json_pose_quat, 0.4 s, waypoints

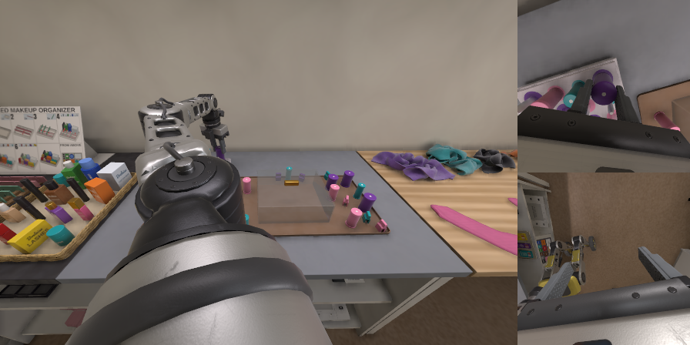R 281 -412 1223, 0 0 -100, 0 -100 0, 110. L 124 796 904, 10 9 -99, 67 -74 0, 36. Base. Head 71 36. Camera 68 83 1273, 26 77 -58, 95 -32 0
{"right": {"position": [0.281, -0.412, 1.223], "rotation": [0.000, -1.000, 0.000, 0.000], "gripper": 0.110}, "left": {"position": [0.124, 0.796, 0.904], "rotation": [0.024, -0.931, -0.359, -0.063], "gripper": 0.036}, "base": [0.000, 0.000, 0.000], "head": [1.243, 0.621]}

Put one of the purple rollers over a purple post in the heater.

{"left": {"position": [0.124, 0.796, 0.894], "gripper": 0.051}}
